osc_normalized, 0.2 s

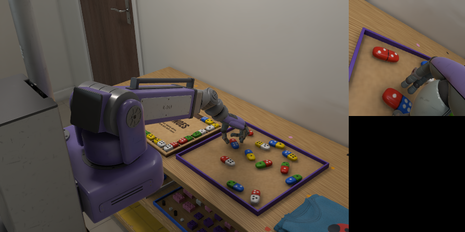R 611 115 35, 0 0 -100, 89 -45 0, 39, tips 15 21 122, 23 76 123, 6 73 123, -9 31 78, -19 32 70. Base. Camera -310 -810 883, 50 71 -49, 80 -60 -6

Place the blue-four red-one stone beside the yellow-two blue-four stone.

[0.004, 0.001, -0.057, 0.000, 0.000, 0.000, 0.40, 0.000, 0.000, 0.000, 0.000, -0.030, 0.000, 0.000, -0.019, 0.000, 0.000, 0.000, 0.000, 0.000, 0.000, 0.000, 0.000, 0.000, 0.000]
